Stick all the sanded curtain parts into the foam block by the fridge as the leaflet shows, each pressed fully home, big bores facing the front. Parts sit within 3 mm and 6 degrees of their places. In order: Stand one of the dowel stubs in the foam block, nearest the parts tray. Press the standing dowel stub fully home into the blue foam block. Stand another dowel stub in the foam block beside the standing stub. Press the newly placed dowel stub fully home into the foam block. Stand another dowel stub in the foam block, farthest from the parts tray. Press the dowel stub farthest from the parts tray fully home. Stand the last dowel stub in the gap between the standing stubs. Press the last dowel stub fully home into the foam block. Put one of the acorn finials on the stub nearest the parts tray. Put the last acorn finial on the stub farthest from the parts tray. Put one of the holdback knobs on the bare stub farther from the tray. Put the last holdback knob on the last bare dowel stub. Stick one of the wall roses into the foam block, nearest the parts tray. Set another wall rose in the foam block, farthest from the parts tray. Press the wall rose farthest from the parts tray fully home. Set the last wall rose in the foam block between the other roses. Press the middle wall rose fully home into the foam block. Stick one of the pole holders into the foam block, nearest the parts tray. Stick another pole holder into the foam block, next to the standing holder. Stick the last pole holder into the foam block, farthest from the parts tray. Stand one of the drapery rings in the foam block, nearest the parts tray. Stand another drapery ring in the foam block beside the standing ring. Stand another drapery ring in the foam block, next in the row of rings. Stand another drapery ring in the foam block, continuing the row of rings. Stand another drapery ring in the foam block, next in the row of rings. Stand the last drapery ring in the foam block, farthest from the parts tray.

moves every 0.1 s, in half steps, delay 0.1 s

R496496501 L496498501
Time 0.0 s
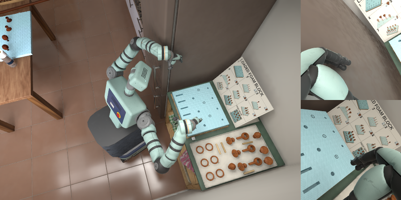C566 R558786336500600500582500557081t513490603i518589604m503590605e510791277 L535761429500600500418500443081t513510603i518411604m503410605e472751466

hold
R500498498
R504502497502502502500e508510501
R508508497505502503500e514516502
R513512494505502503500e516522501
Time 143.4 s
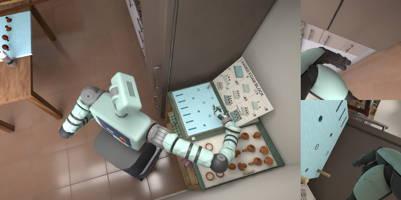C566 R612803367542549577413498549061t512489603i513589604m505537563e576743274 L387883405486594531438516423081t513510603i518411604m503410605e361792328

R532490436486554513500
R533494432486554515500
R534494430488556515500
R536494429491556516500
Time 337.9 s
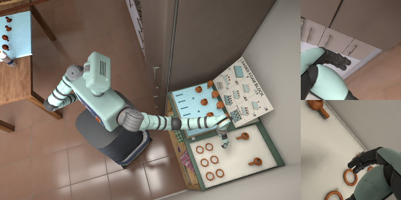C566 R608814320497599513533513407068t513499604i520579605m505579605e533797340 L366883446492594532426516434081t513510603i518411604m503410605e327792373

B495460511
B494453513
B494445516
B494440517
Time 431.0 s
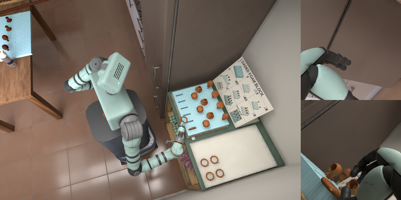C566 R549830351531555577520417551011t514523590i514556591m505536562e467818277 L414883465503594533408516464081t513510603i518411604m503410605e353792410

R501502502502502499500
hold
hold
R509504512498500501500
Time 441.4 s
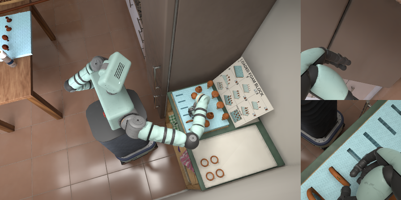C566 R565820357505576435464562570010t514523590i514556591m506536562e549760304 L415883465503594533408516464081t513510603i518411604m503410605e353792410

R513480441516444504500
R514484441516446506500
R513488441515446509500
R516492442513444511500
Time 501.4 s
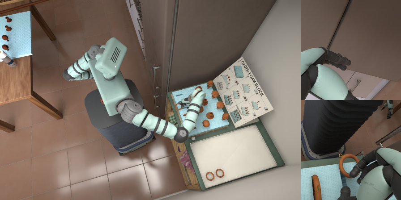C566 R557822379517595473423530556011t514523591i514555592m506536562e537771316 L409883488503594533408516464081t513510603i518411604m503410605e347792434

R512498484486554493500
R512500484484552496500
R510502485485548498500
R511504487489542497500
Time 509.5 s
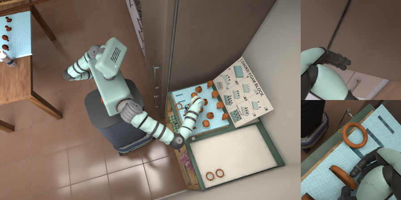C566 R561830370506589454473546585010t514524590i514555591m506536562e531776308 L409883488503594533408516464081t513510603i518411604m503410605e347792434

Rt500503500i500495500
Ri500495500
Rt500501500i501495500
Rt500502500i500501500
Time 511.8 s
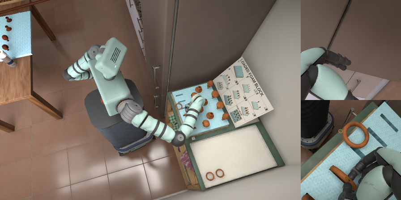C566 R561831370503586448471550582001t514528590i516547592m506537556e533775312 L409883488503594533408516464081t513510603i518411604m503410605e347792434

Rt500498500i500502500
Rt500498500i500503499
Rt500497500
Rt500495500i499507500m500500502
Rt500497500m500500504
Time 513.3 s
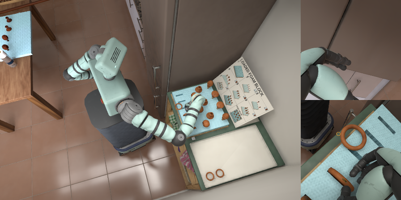C566 R561828371503586449471550582011t515523590i515556592m506536562e534774313 L409883488503594533408516464081t513510603i518411604m503410605e347792434

R484464508533518508500
R480478501546524509500
R480488495552526507500
R478494495553528505500
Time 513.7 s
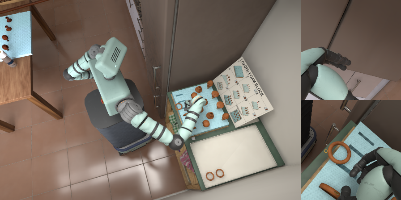C566 R557821374494595470480528594011t515523590i515556592m506536562e529777305 L409883488503594533408516464081t513510603i518411604m503410605e347792434

R477498498552528501500e420564447
R477498498551526499500e412572457
R477500498553526496500
R477502498552528494500
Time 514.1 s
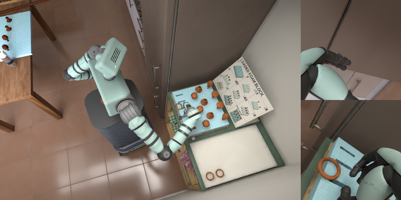C566 R552820375490599511500488599011t515523590i515556592m506536562e512790293 L409883488503594533408516464081t513510603i518411604m503410605e347792434

R475502498551528491500
R475504500551528489500
R475508500550528487500
R473514501549528483500
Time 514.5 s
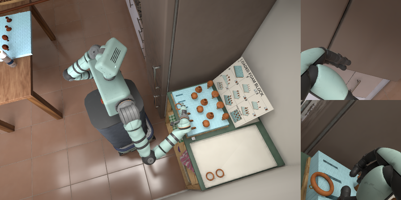C566 R547820376503587549517451585011t515523590i515556592m506536562e488806291 L409883488503594533408516464081t513510603i518411604m503410605e347792434

R473524501546528479500
R476536502544526478500
R483544505535520483500
R489546505522512490500
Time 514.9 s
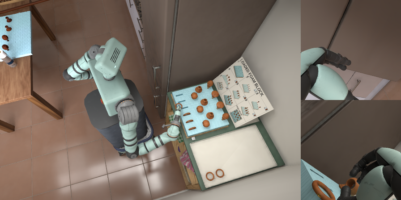C566 R542825376527562574522421558011t515523590i515556592m506536562e461821304 L409883488503594533408516464081t513510603i518411604m503410605e347792434

R497530503509506496500
R500510500
hold
hold
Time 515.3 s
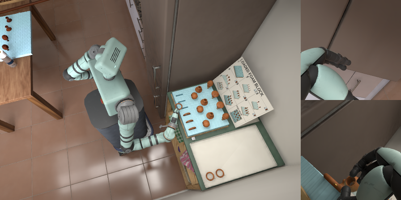C566 R541831377535553578521415548011t515523590i515556592m506536562e454824312 L409883488503594533408516464081t513510603i518411604m503410605e347792434

hold
hold
R502498501
R505500503
hold
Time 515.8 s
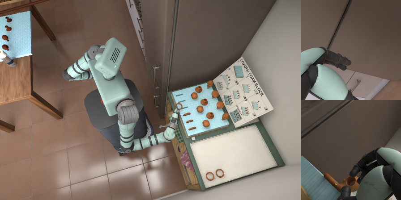C566 R541831377535553578522415548011t515523590i515556592m506536562e454824312 L409883488503594533408516464081t513510603i518411604m503410605e347792434

hold
hold
R506506513
R511514524
R513514526
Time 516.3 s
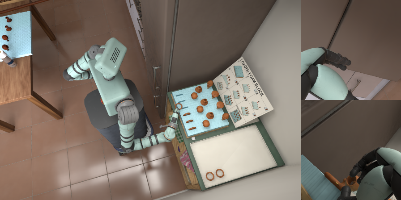C566 R542832378535553578521415548011t515523590i515556592m506536562e455824313 L409883488503594533408516464081t513510603i518411604m503410605e347792434

R511512520
R506506513
hold
hold
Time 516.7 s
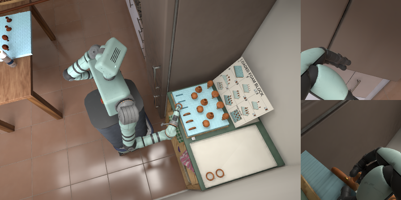C566 R544835382534553578522415548011t515523590i515556592m506536562e458826315 L409883488503594533408516464081t513510603i518411604m503410605e347792434

hold
hold
Rt500502500i500497500
Rt500505500i500495500
Ri500495500
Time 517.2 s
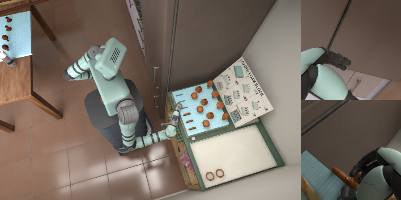C566 R544835382535553578522415548009t515524590i515554592m506536562e458826315 L409883488503594533408516464081t513510603i518411604m503410605e347792434

Ri500495500
Ri501495500
Rt500501500i501495500
Rt500502500i501495500
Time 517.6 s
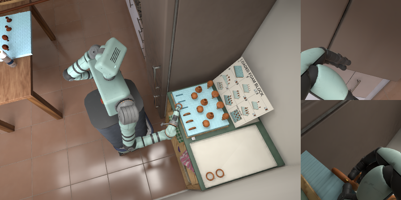C566 R544835382535553578522415548002t515528590i515548592m506536562e458826315 L409883488503594533408516464081t513510603i518411604m503410605e347792434

Rt500499500i500499499
Rt500501499i500498498m500500499
Rm500500497
R502498499t501504499i501497499
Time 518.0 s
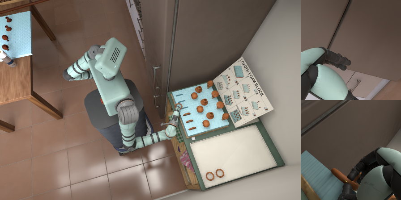C566 R544835382535553578522415548001t514528590i516547591m506536561e458826315 L409883488503594533408516464081t513510603i518411604m503410605e347792434

R502492499m500500497
R502484499i500497499m500500497e497500505
R500480500e497500503
R501480502m500500498
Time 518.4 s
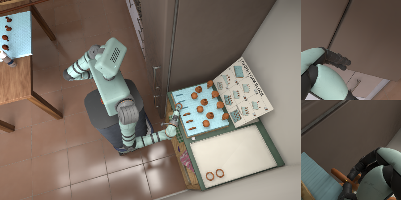C566 R544833382534553578522415548000t515529590i516546592m506537557e458826316 L409883488503594533408516464081t513510603i518411604m503410605e347792434

hold
hold
hold
R502474501495498503500
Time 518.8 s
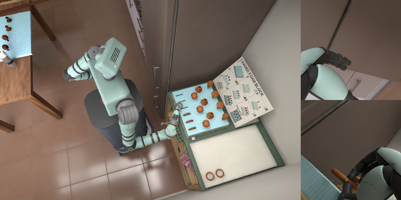C566 R544831382535553577522415548000t515529590i515546592m506537556e458825315 L409883488503594533408516464081t513510603i518411604m503410605e347792434

R506454500488492509500
R513452501475484517500
R518456504464478522500
R518468506461474525500
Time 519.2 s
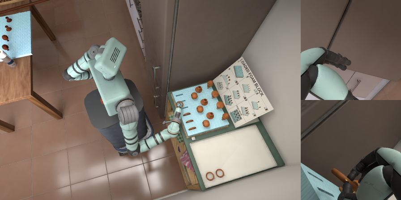C566 R545823382522566571524425562000t515529590i515546592m506537556e466822306 L409883488503594533408516464081t513510603i518411604m503410605e347792434

R518478506459474523500
R518484506456474522500
R516490506456474520500
R516492506455474516500
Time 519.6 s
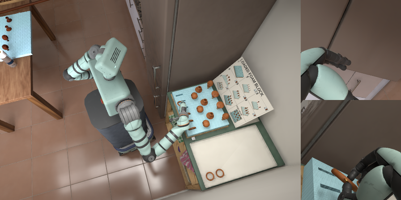C566 R548820383496588547520454587000t515529590i515546592m506537556e492808294 L409883488503594533408516464081t513510603i518411604m503410605e347792434

R516494506454474512500
R515494509453474510500e595436531
R513494509453474510500e588440543
R513496509452474506500
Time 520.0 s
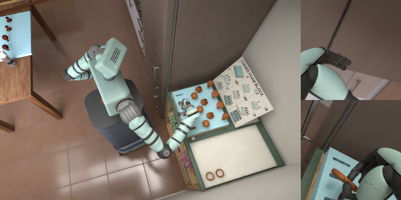C566 R551820383481598511504489599000t515529590i515546592m506537556e514792298 L409883488503594533408516464081t513510603i518411604m503410605e347792434

R512496507452474505500
R512496507451474501500
R511496510452474498500
R509498510453474496500
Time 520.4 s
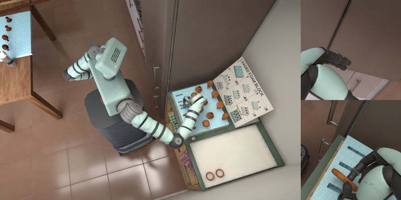C566 R554820383480594471483526595000t515529590i515546592m506537556e531779310 L409883488503594533408516464081t513510603i518411604m503410605e347792434

R508500508455476493500
R505508505463480493500
R503514503476486496500
R501508502489494497500
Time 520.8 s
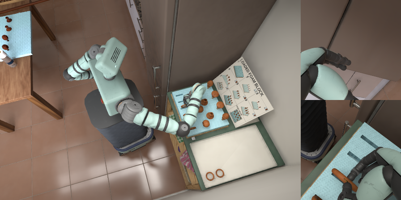C566 R556822383491580441470554579000t515529590i515546592m506537556e540770324 L409883488503594533408516464081t513510603i518411604m503410605e347792434

hold
hold
hold
hold
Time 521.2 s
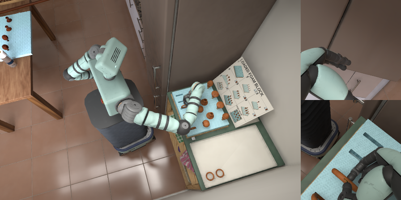C566 R556823383492579439470557577000t515529590i515546592m506537556e541770327 L409883488503594533408516464081t513510603i518411604m503410605e347792434

hold
R496496499
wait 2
R498498501
hold
R500502500500498500500
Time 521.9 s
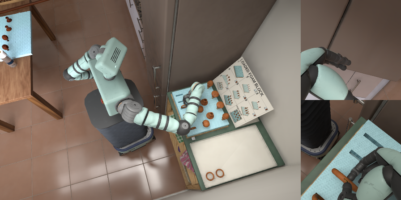C566 R556823383492579439470557577000t515529590i515546592m506537556e541770327 L409883488503594533408516464081t513510603i518411604m503410605e347792434

R502508501499496502500
R503512503
R501514502500498500500
R498514499
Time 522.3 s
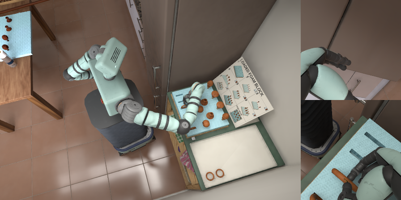C566 R557825384492578438468557576000t515529590i515546592m506537556e541771328 L409883488503594533408516464081t513510603i518411604m503410605e347792434

R498514499
R496516499
R496516499
R498510499
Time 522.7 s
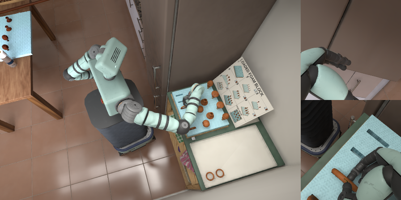C566 R556829384493578438468557576000t515529590i515546592m506537556e540773328 L409883488503594533408516464081t513510603i518411604m503410605e347792434

R500502500
hold
hold
R499500498499500502500
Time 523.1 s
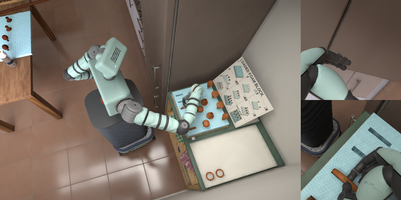C566 R556830384493578438468557576000t515529590i516546592m506537556e540774328 L409883488503594533408516464081t513510603i518411604m503410605e347792434

R499502498497502505500t499503498
R500502500497502505500
hold
hold
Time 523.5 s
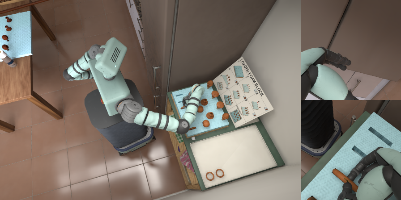C566 R556830384490577437467557575000t515528590i516546591m506536556e540774330 L409883488503594533408516464081t513510603i518411604m503410605e347792434

Rt500502500i500498500
Rt500501500i500499500
R498498499t500499500i500501500
Rt500499500i500502500
Rt500498500i500502500
